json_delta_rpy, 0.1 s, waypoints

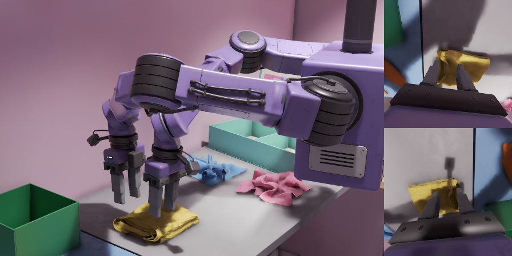R 427 159 83, 9 -1 -100, 23 97 1, 42. L 534 134 83, -8 3 -100, -23 -97 -2, 42. Base. Camera -93 1200 625, 38 -88 -29, -92 -40 2

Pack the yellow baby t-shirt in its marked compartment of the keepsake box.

{"right": {"position": {"x": -8.5, "y": -33.8, "z": 3.8}, "rotation": {"roll": 0.3, "pitch": -0.2, "yaw": -0.1}, "grip": 0.50}, "left": {"position": {"x": -8.4, "y": -33.8, "z": 3.8}, "rotation": {"roll": -0.6, "pitch": 0.2, "yaw": 0.0}, "grip": 0.50}}
